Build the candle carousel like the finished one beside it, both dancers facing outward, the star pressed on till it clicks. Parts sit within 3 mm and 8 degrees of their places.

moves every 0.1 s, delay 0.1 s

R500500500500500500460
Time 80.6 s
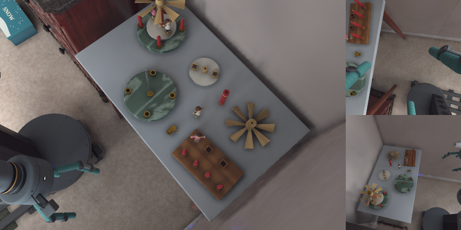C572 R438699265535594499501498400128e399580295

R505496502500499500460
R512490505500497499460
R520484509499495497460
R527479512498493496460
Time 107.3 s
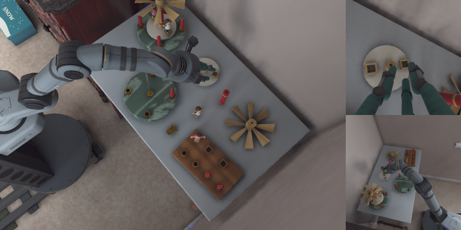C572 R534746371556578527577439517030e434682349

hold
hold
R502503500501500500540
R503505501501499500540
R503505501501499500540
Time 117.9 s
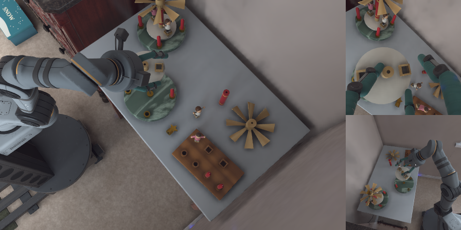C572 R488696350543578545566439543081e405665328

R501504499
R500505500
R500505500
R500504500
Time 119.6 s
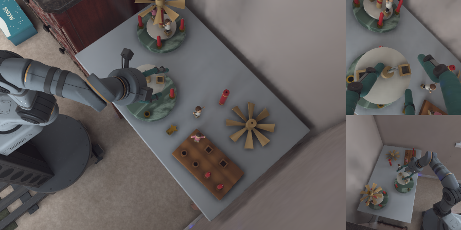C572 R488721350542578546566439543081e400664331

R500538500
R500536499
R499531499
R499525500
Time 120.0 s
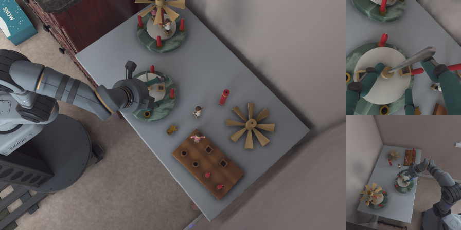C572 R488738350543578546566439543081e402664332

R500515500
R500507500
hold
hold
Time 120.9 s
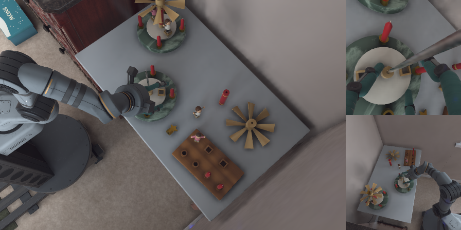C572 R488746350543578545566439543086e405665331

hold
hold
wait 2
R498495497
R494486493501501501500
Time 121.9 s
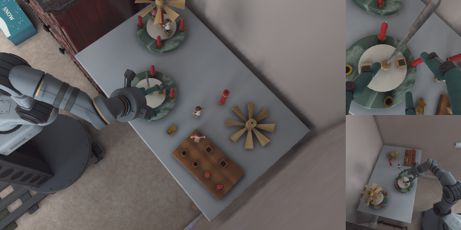C572 R488737340544577546573439532094e403665326

R525493453513521509500
R528496453514522509500
R530499455515522508500
R531502456515522508500
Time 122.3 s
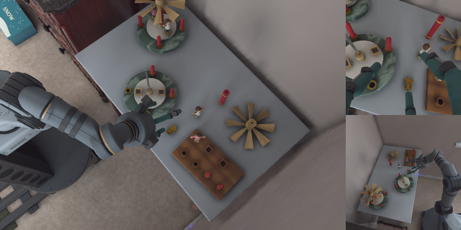C572 R497734323547575547585447500094e411668316

R531504460513519507500
R530506467511515505500
R526509478508511503500
R521512491505508502500
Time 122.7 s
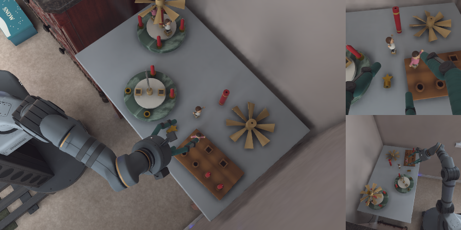C572 R511737304552571548585462464094e425680300

R514510499502505501500
hold
R502500501
hold
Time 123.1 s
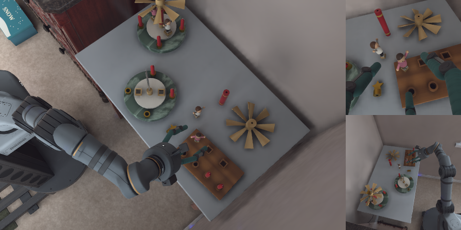C572 R516740302553571547584465458094e427682299

hold
hold
R501502501500500499460
R502504503500500499460
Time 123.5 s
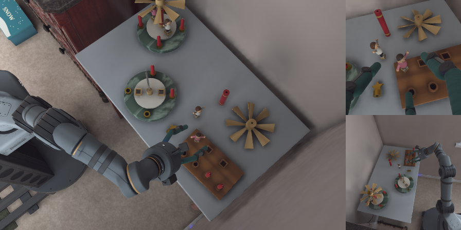C572 R516740303553570547583465458094e427682300

R503505504500500500460
R503504503500500500460
R503503502500500500460
R502503502
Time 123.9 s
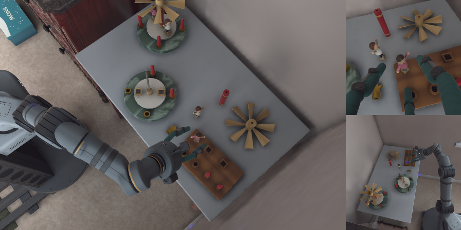C572 R518742304554570547583464458065e428683300

R502503502
R503504502
R505506504
R507509507
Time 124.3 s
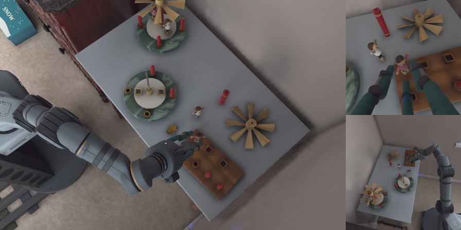C572 R519743305554570547583464458039e429683301

R506508506
R504506503
R502502501
hold
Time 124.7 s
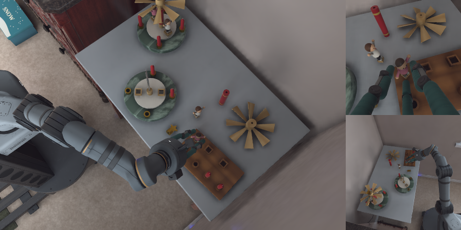C572 R521746307554570547583464458039e431685302

R500500500
hold
R500500500500500500482
hold
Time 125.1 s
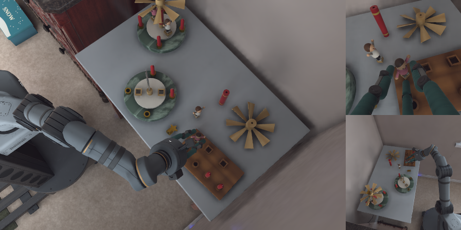C572 R521747307554570547583464458038e431685302

hold
hold
hold
hold
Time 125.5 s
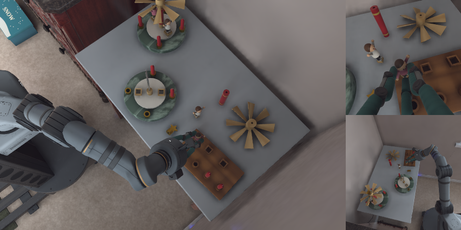C572 R521746307554570547583464458025e431685302

R500500500500500500494
hold
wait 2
R500499500
R499490500498498498500
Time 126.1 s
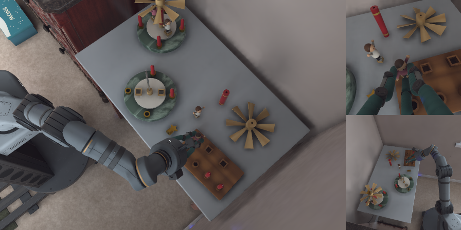C572 R521746307554570547583464458024e431685302

R498480500494495495500
R495478502488490491500
R492481504483486487500
R489484506479482485500
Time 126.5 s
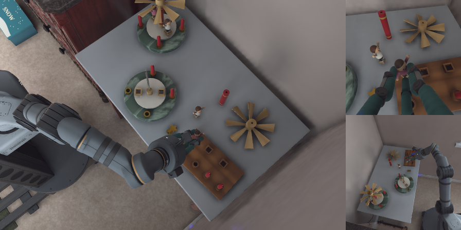C572 R520740307556570544583454469024e428681304

R487485507476480485500e477480514
R487487506475480485500
R486489506475480486500
R487490507474479487500
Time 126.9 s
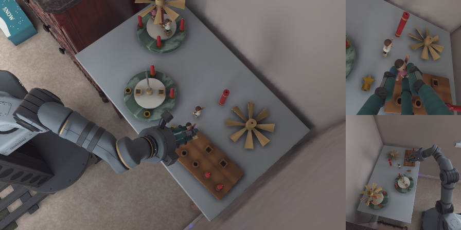C572 R515733310561571536572432512024e418673311

R487491507473479487500
R487492506473479488500
R487493507472479490500
R487493507472480491500
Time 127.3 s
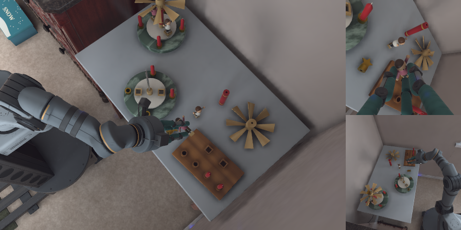C572 R509729313565570527546434560024e408667318

R487494507472480491500
R487494507471480493500
R487494507471480494500
R487495508471479495500
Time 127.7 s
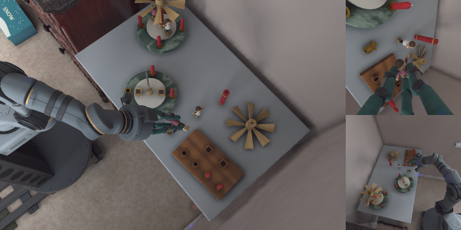C572 R503726316568571517514465592024e398664325

R487495507471479496500
R487495507471480497500
R487496508470480498500
R487496508470480499500
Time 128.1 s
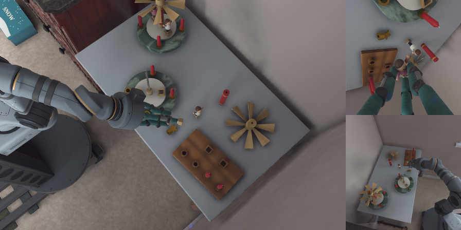C572 R498723319570571507482509598024e389663330

R487496508471480500500
R486496508471480502500
R486496509471480503500
R486497509470480504500
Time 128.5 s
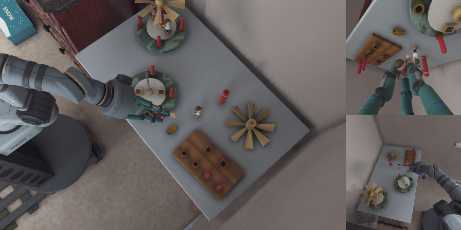C572 R491721323570572495451553569024e380663336

R486498509470480504500
R486498510471480505500
R486498511472480507500
R486498511472480508500
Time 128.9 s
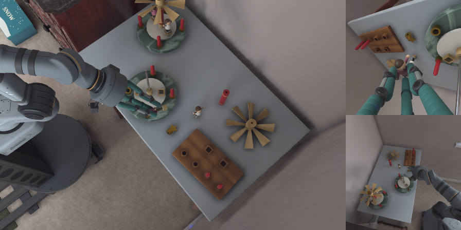C572 R485720328568571484432570520024e375664340

R485499512471480509500
R485500514471480510500
R486501515472480511500
R486503516473480512500
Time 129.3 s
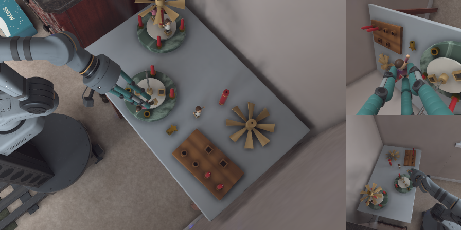C572 R479720333566571475425560474024e372664343

R486504517474480513500e500499511
R487506519474480514500
R487509521474480515500
R489512523475480516500
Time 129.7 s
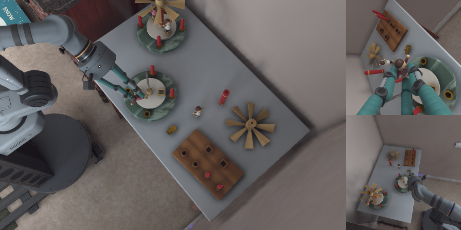C572 R473721340561571465431526432024e372664347

R491515525476481516500
R495519524479483515500
R497522521483485514500
R498523514487487511500
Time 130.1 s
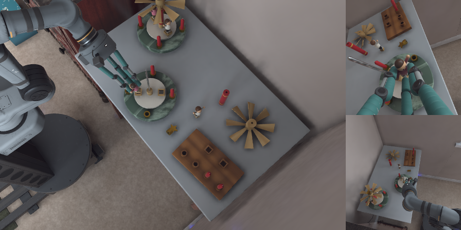C572 R469728351555571456453482413024e378663354

R499521508491490508500
R500513503495495505500
R500504501
hold
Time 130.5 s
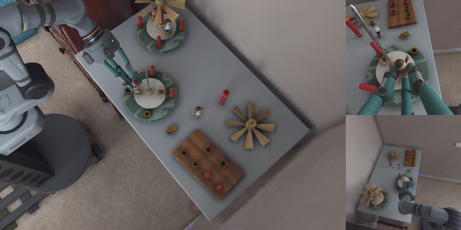C572 R468736355553571453470463412024e384663359

hold
hold
R501500500500504500500
R502501500501507500500
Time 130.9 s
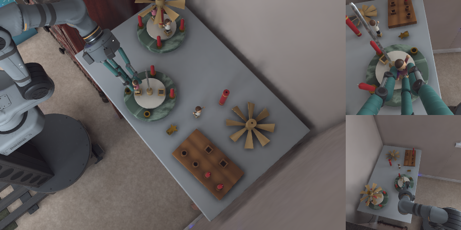C572 R468736355552571453470464412024e384663359

R502503501501505500500
R501504500
R500504500
R500504500
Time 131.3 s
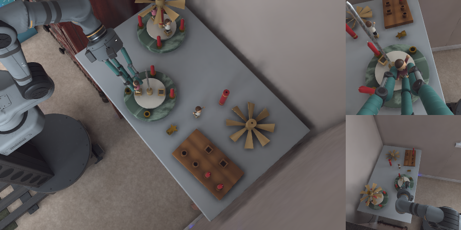C572 R469737355549571450464464414024e387663362

R500505500
R500505500
R500505500
R500504500
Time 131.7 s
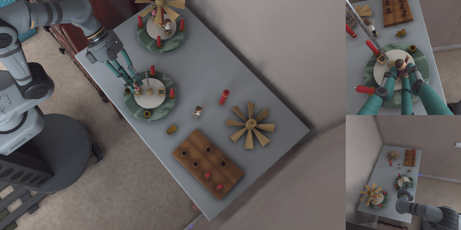C572 R469739355549571450464464414024e387663362

R500503500
hold
hold
R499501500500500500514
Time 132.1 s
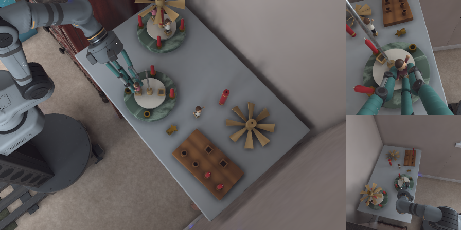C572 R469740355549571450464465414024e388663362

hold
R500500500
hold
hold
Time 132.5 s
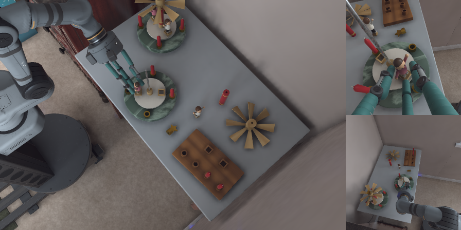C572 R469740355550571450464465414039e388663362

hold
hold
hold
R498495503501501500500
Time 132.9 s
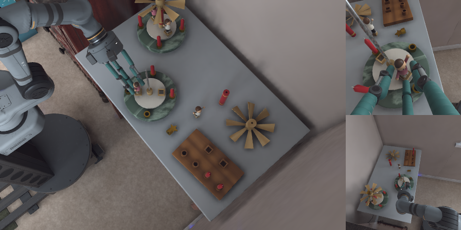C572 R469740355549571450464465414039e388663362

R493486507503501500500
R487477506508503499500
R483470500516507497500
R482471490523511498500
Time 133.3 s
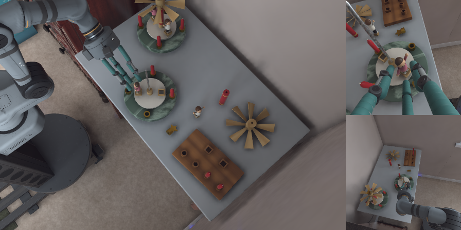C572 R466735357549574453462470413039e383663360

R484476482527514500500
R489484478527516502500
R492491476526519504500
R496497477524521505500
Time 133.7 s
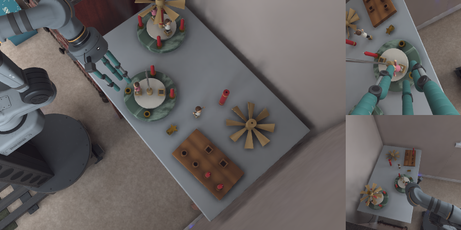C572 R458724350541589478441507420039e373664345

R500501478521522506500
R503505479519524507500
R506509482517525507500
R509511485515526506500
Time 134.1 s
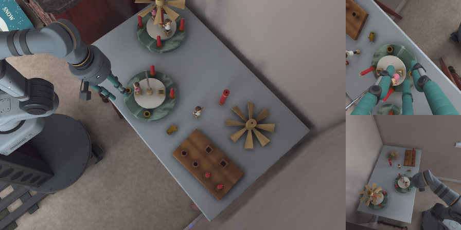C572 R458725340527596496416522451039e381663341

R512511489514527504500
R514511492515527502500
R516511495516527500500
R516511498517526499500
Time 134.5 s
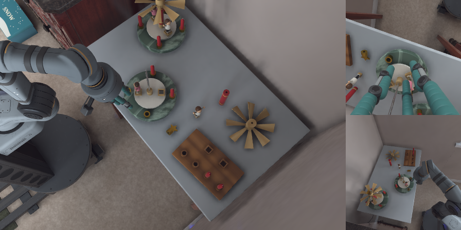C572 R464730336523597509403523495039e390663338

R515510501518525499500
R515509502521524500500
R515509503523521500500
R515508504524519502500
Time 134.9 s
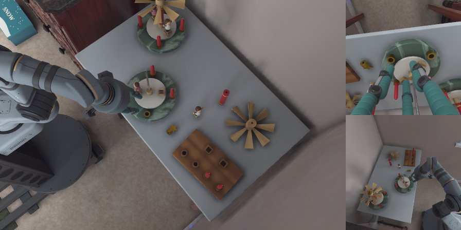C572 R470734336528593525408519533039e393663335

R514508506525517504500
R513508506525514506500
R511508506524512507500
R509507506521509508500
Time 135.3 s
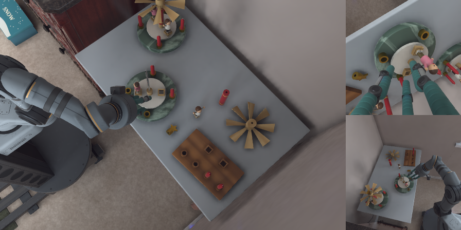C572 R477738339532579553421491561039e403665324

R507506506517506508500
R506507506514504507500
R504507505512503506500
R502505503508502504500
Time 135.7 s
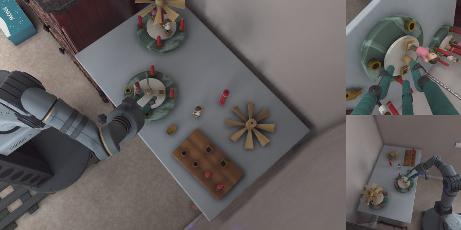C572 R480741341529568567429469563039e410668318

hold
hold
hold
hold
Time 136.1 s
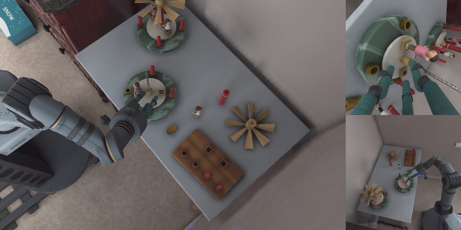C572 R480742342528564571431462562039e413669315

R500504501500500501475
R500508501
R500509500
R500508499
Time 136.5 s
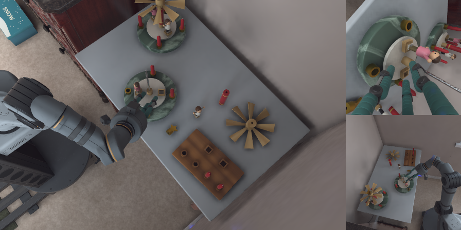C572 R480743342528564571432461562034e414670315

R500506500
R500505500
R500504500
R499503499
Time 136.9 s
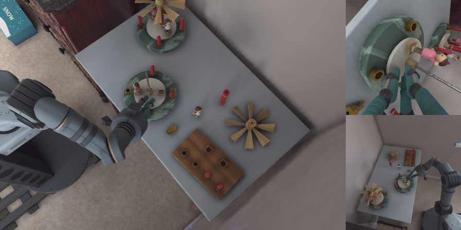C572 R480746342528564571432461562013e415670315

R497502501500502500500
R494501502500504500500
R491500503500506500500
R489500504499508501500
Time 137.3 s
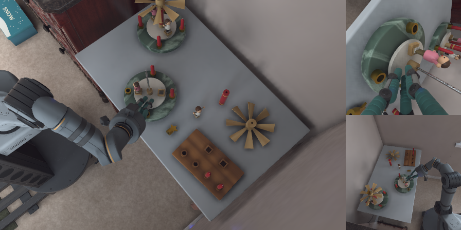C572 R479747342530564571434461564013e413669316

R489500506500509501500
R489501507500509500500
R491501507500508500500
R492500508500508500500
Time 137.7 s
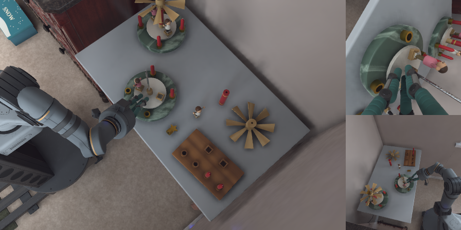C572 R474747344539564566443461572013e404666322

R494500508500507500500
R495500507500505501500
R498498504
R500496501
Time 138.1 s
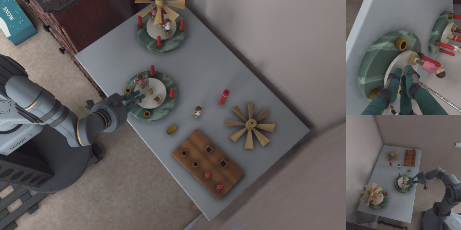C572 R471747348546564561451461578013e398664328

R500491500500500500500
R500488500
R500491500
hold
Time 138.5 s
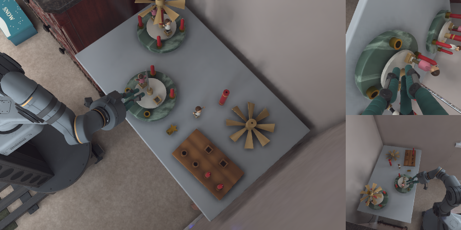C572 R471743348546564561452461578014e396663330

hold
hold
hold
hold
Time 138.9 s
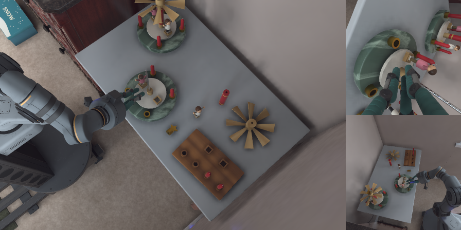C572 R471743348546564561451461578014e395663330

hold
hold
hold
hold
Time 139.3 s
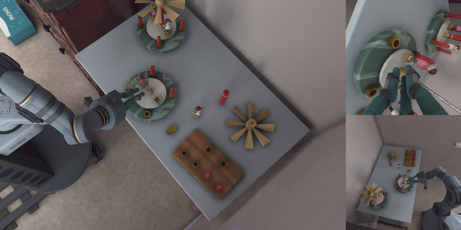C572 R471743348546564561451461578014e395663330

hold
hold
hold
hold
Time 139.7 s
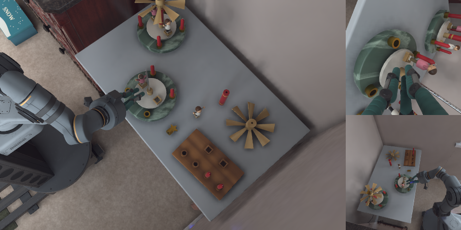C572 R471743348546564561451461578014e395663330

hold
hold
hold
hold
